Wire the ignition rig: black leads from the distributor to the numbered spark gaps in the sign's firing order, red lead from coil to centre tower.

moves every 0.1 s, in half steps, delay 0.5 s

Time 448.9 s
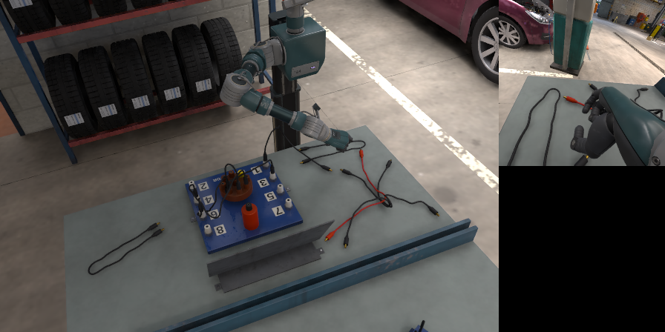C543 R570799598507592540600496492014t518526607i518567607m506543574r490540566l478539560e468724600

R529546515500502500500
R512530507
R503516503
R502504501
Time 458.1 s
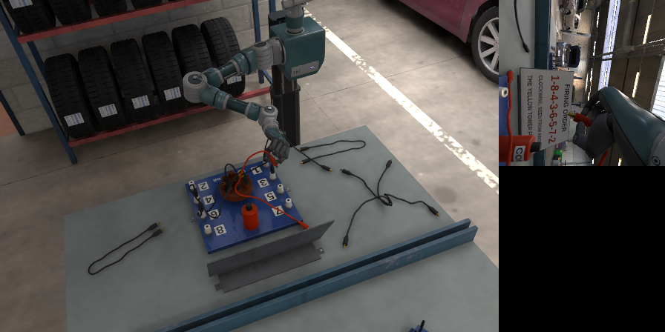C543 R497769541456540420574466442003t518533606i518558608m506545563r490543556l478542551e426735629

R445530438512520515500
R447530445509514510500
R455524460
R469516475
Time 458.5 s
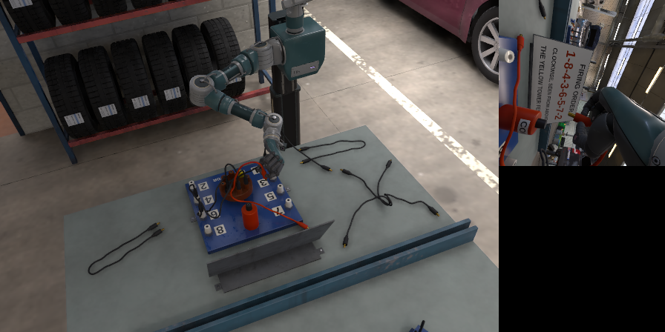C543 R487773529434538435565484425003t518533606i518558608m506545563r490543556l478542551e433735620

R483508490
hold
hold
hold
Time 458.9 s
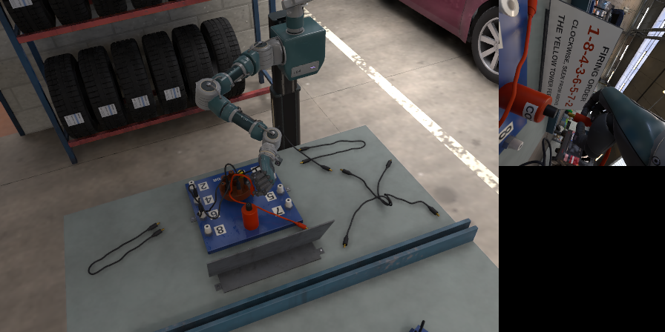C543 R476779517422535448555498417003t518533606i518558608m506545563r490543556l478542551e440736615

hold
hold
hold
R503498503
